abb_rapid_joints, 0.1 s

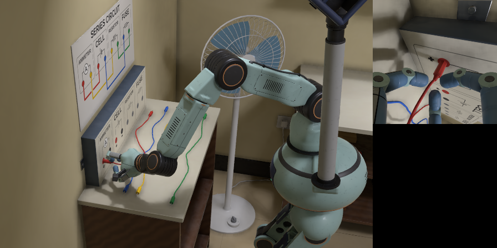R joints -37 52 92 82 -59 -11, 613 225 78, 79 -43 -44, 15 -55 82, 19, tips 0 -19 133, 14 8 132, -15 9 132. Torso joints 296. Base. Camera 86 1525 1122, 18 -82 -54, -97 -22 2
MoveAbsJ [-36.9,52.0,91.6,81.6,-58.7,-11.2], vmax, fine, tool0;
g_MoveTo 18.9;
Set_thumb [0.0,-18.8,132.9];
Set_index [14.4,8.1,131.7];
Set_middle [-14.7,8.5,131.8];
Set_torso [295.6];
Set_base [0.0,0.0,0.0];

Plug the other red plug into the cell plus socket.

MoveAbsJ [-37.2,49.3,95.4,82.3,-59.1,-6.9], vmax, fine, tool0;
g_MoveTo 24.0;
Set_thumb [0.0,-19.8,133.0];
Set_index [16.5,9.3,132.2];
Set_middle [-17.5,9.9,132.6];
Set_base [0.0,-0.1,0.0];
